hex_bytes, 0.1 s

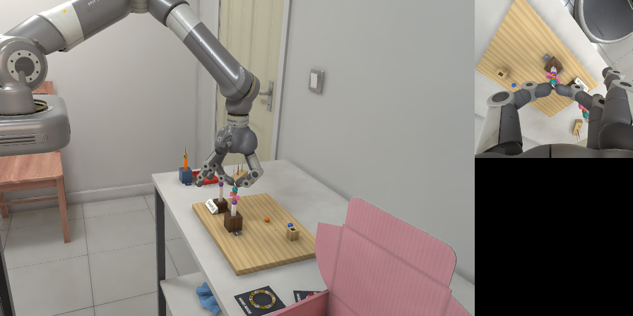R 16 440 970, 1 100 0, -91 0 41, 7, tips 0 -17 158, 30 98 176, 0 13 160, -30 96 176. Base. Camera 602, 2 35 94, 100 -5 0

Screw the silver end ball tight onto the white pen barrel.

8008008007F37FF7EDFFF8007F380780080080080081280D800800800800800800
